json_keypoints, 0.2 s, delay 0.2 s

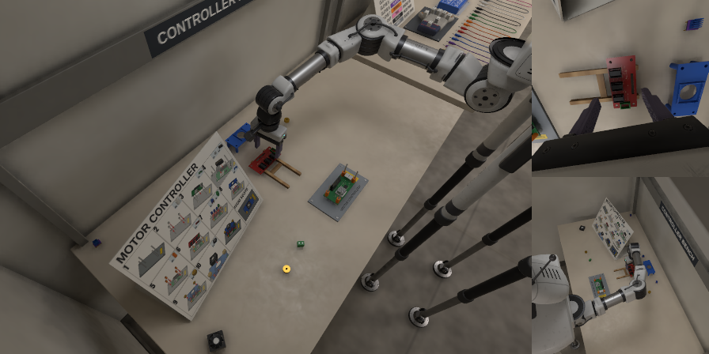R 709 369 77, 1 0 -100, 99 13 0, 72. Base. Camera 302 909 900, 34 -45 -83, -78 -63 2
{"arm": {"points": [708.8, 369.4, 196.9, 663.8, 363.0, 76.7, 755.1, 374.8, 77.2]}, "base": [0.0, 0.0, 0.000]}

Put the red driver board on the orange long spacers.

{"arm": {"points": [715.5, 372.2, 177.6, 671.0, 372.4, 57.1, 763.0, 373.2, 58.2]}}
